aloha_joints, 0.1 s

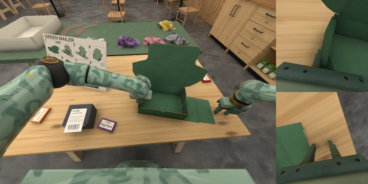R joints 99 79 -121 104 97 -72 59, 400 -469 14, 2 -6 -100, -17 -98 6, 42. L joints 90 8 -110 93 81 -79 109, 487 -21 21, 33 -5 -94, -17 -99 -1, 9. Torso joints 285. Base. Head 0 53. Camera 158 -2 532, 60 0 -80, 0 -100 0
[1.576, 0.138, -1.925, 1.622, 1.416, -1.386, 1.906, 0.09, 1.736, 1.374, -2.109, 1.813, 1.700, -1.248, 1.031, 0.38, 0.285, 0.000, 0.000, 0.000, -0.001, 0.932]

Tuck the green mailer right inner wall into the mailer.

[1.556, 0.134, -1.939, 1.615, 1.367, -1.373, 1.924, 0.08, 1.728, 1.357, -2.109, 1.825, 1.698, -1.234, 1.052, 0.41, 0.284, 0.000, 0.000, 0.001, -0.003, 0.930]
